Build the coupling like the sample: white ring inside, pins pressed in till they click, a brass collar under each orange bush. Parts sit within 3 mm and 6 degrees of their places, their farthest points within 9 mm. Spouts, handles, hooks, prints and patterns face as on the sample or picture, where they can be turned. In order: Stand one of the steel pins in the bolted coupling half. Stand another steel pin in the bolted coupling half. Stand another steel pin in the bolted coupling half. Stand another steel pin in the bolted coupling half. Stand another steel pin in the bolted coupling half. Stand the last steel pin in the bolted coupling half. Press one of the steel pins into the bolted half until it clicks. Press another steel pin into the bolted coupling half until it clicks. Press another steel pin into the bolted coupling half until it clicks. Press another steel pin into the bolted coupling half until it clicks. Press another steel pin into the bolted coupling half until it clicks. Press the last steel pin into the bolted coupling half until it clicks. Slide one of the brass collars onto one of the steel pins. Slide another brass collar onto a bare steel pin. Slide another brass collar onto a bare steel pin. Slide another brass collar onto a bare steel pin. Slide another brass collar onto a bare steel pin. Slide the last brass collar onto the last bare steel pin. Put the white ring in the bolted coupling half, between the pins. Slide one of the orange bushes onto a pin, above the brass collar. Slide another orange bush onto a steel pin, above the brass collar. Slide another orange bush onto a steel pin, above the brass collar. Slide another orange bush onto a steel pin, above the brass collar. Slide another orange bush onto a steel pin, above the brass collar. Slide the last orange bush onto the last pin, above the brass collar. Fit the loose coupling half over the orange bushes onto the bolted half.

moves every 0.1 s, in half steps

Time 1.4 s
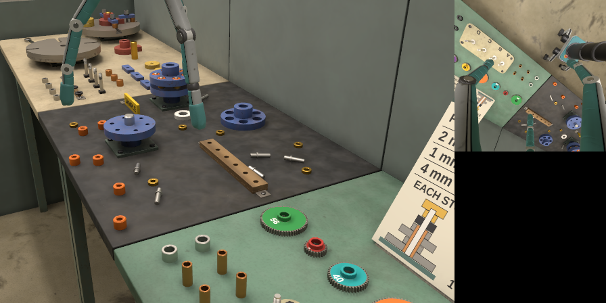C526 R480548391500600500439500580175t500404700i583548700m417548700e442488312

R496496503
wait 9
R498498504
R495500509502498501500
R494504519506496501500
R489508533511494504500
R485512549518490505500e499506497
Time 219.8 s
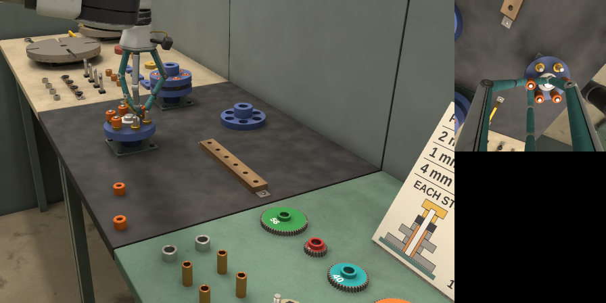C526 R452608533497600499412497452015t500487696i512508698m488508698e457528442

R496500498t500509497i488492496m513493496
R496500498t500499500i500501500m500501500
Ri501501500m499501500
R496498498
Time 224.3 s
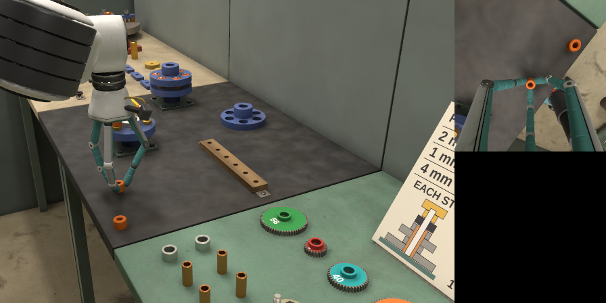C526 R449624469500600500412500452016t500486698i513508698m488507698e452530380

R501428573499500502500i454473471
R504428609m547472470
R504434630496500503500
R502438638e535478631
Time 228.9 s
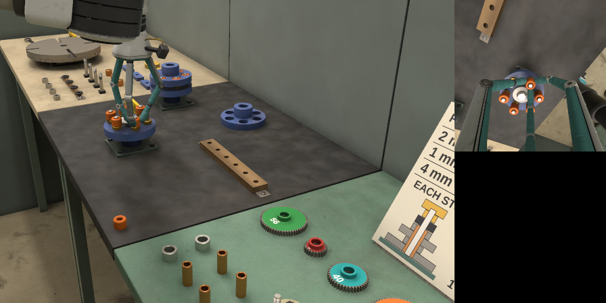C526 R451608514497600499412496452020t500484697i514509699m486509699e460527424

hold
hold
R496486498t500498500i502502500m498501500
R496464498
R499452477500502500500t500499499i502501500e506468472
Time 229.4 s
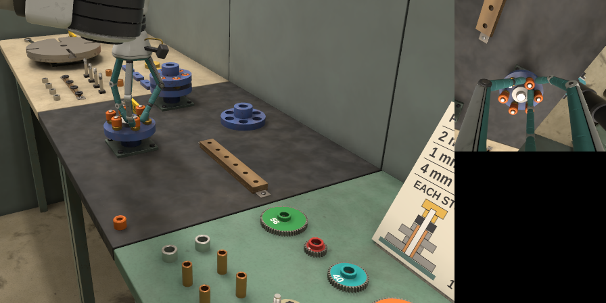C526 R451608514496600498412496452024t500482697i515510698m484510699e460527424

R500456441499506497500e507468438
R505476400499510497500t500499501i502500500m497502500
R504502368499514497500t500497502i503501500
R506520353501516498500t500496502i503501501m497501500
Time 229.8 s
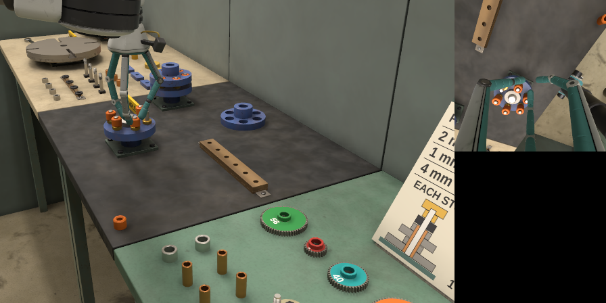C526 R452602502498600499410497456029t500480698i518511698m481511699e461523411

R504530347501516498500
R503534349500516500500t500498501i502500501
R503532349498516499500
R503534349499516497500
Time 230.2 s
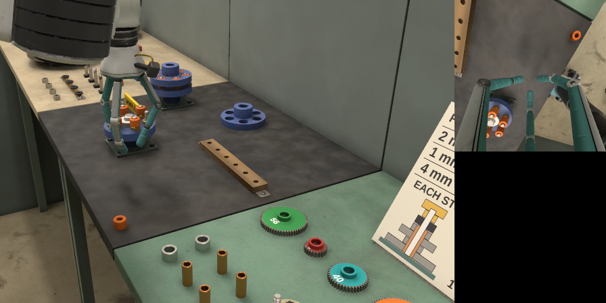C526 R453608478498600500407498464034t500477699i520512700m480512699e456525387

R503534349499516497500
R503534349499516497500
R505532354499516497500
R503528369499514497500
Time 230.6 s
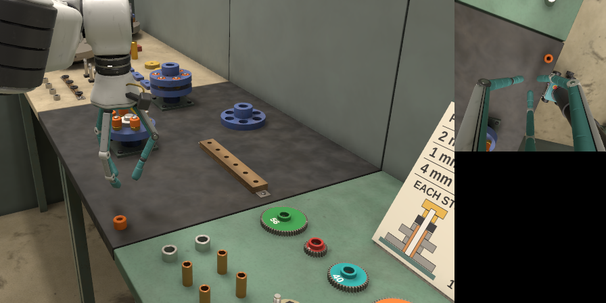C526 R454613457499600500404499471034t500477700i521512700m480512699e445524364

R501522394
R501514428500506500500
R499508461500504500500
hold
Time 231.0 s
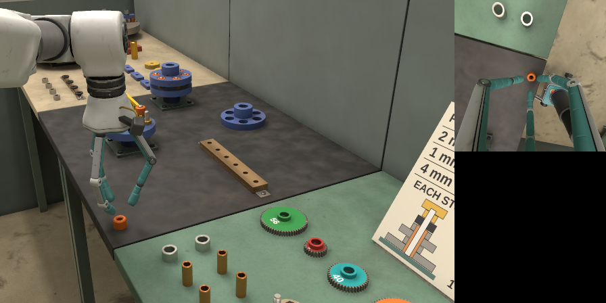C526 R455617440500600500403500477034t500477700i521512700m480512699e436522353

hold
hold
hold
R498514499
R498530499e501504503
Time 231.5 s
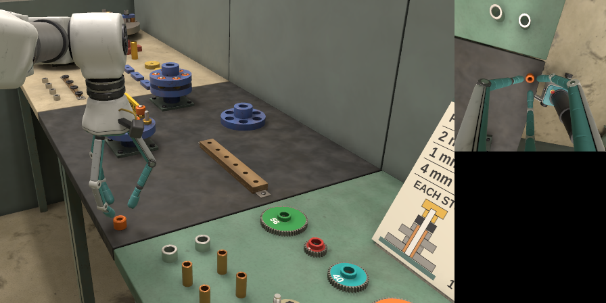C526 R455617439500600500403500477034t500477700i521512700m480512699e436522352

R498544499e503506504
R497544501
R497530501
R497516501
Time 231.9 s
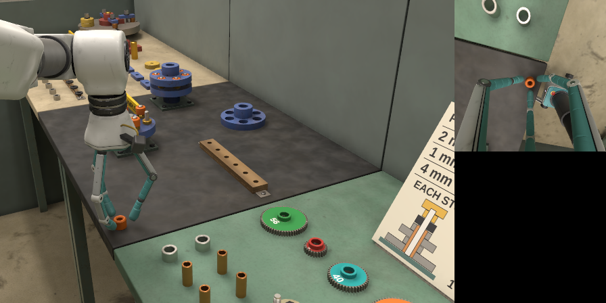C526 R455624439500600500403500477034t500477700i521512700m480512699e437524354

hold
Rt500503500i497499500m501499501
Rt500508500i492496500m506496501
Rt500501500i498499500m501499500
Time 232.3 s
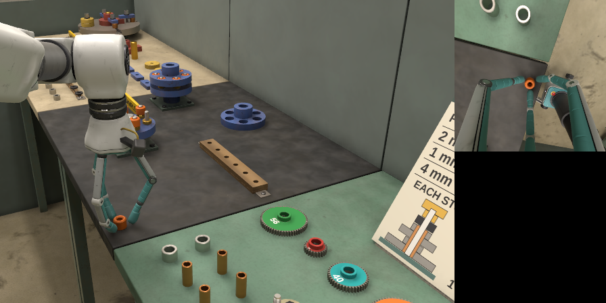C526 R455625439500600500403500477031t500479700i519511700m481511700e437524354

Rt500507498i492495497m509495497
Rt500503500i498499500m503499500
Rt500504501i497498501m503499501
Rt500504499i493496498m506496498
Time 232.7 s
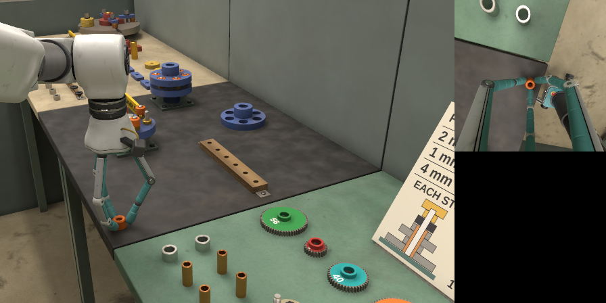C526 R455625439500600500403500477020t500484700i514508700m485509700e437524354

Rt500511495i484490493m516490493
Rt500517493i477486489m523486489
Rt500517493i478488490m522488490
Rt500516494
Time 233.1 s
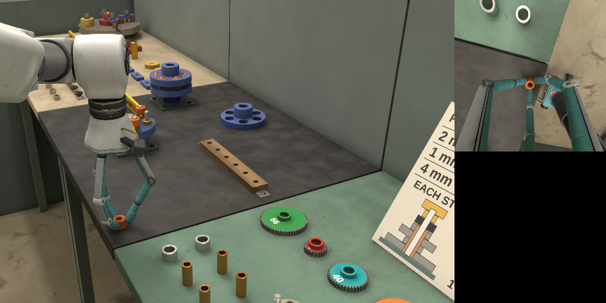C526 R455625439500600500403500477017t500485698i512507699m487507699e437524354

Rm522488490
Rt500515495i479487490
hold
hold
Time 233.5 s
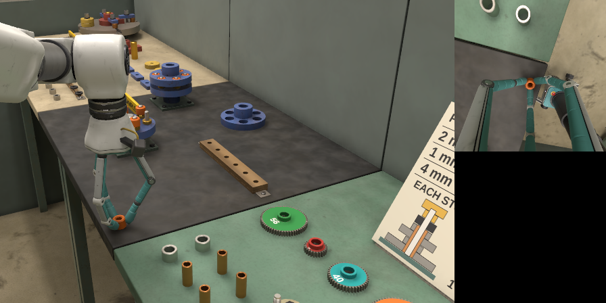C526 R455625439500600500403500477017t500485698i512508699m487508699e437524354

R496472507t500525490i466480482m534481482
R498448520500498500500t500534484i456474472m545475472
R499432561500494500500t500535483i455473471m546474471
R500432605499490502500t500534484
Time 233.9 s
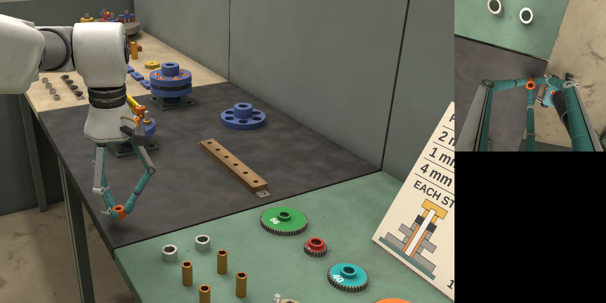C526 R455621440500600500403500477015t500487697i512508699m487508698e438523355

R501440644499486502500i454473471m545473471
R502448663496486503500t500533485
R500452671497484501500e581504652
R499452673499484502500e570496655
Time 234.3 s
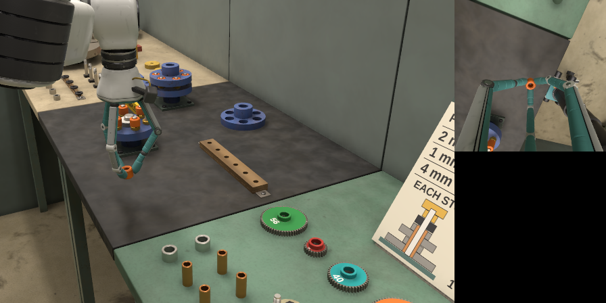C526 R456612461499600499405499470015t500487697i512508699m487508698e451525375

R499452673499484502500
R500452671501484503500
R500452671502484501500
R500452671502484501500
